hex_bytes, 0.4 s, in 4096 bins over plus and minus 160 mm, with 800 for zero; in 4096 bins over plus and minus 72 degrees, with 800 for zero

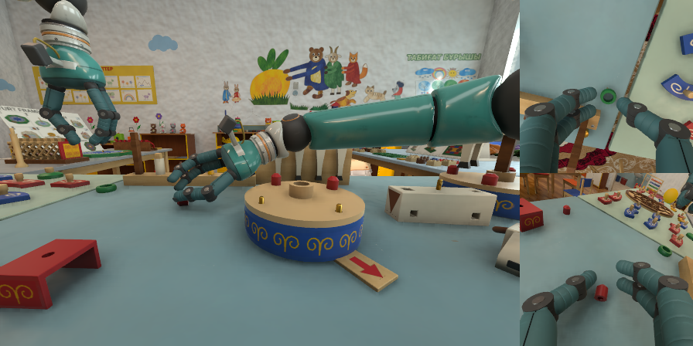R -137 91 311, -88 40 -27, -43 -37 82, 22, tips 0 -20 145, 12 19 147, -12 19 147. L -334 5 361, 0 100 1, -98 0 -19, 23, tips 0 21 146, 12 -19 147, -12 -19 147. Base. Head 6 12. Camera 127, 0 21 98, 100 0 0

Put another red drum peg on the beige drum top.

91187B77D800800800D27800800800800800800800800800800800800800800800D24800800800800800800800800800800800800800800
